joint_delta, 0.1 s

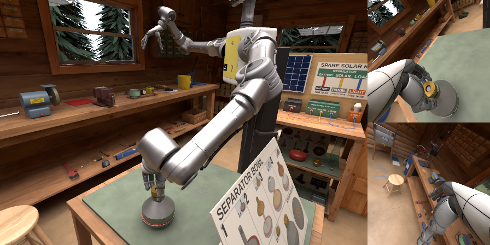R joints 62 73 -19 109 -105 100 -139, 564 -299 570, 1 0 -100, 100 0 1, 104, tips 9 -10 133, 25 112 135, 7 113 135, -11 113 131. L joints 35 69 -68 43 -37 71 61, 535 579 119, -2 1 -100, -23 97 1, 47, tips 13 -19 134, 25 -83 135, 6 -82 135, -12 -77 131. Torso joints 883. Base. Camera 521 1078 525, -12 -94 -33, -99 12 2

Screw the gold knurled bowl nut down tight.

R499499499500498499499500 L412578538680575252696503t500501500i500499500m500498500r500494500 T501 B500500500
